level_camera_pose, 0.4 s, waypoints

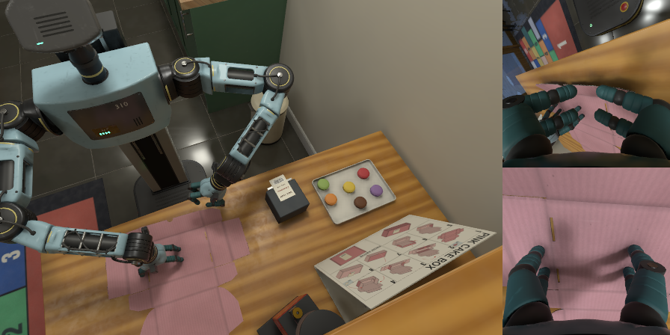R -290 992 157, 0 100 -1, 93 0 36, 112, tips 18 -66 131, 19 66 131, -19 66 131, -19 -66 131. L -159 921 348, -51 85 -14, 86 51 -1, 21, tips 19 19 108, 19 -18 108, -19 -18 108, -19 19 108. Base. Camera 1795, 1 89 46, 100 -2 0
R427748289500600499593500536112t500500500i500500500m500500500r500500500 L460730337449585486586551499021t500500500i500500500m500500500r500500500 B500500500

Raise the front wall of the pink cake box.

R427750290500600500593500537101t500505502i500495502m500499501r500506502 L458731334463592490590533472019t500499501i500500501m500500501r500500501
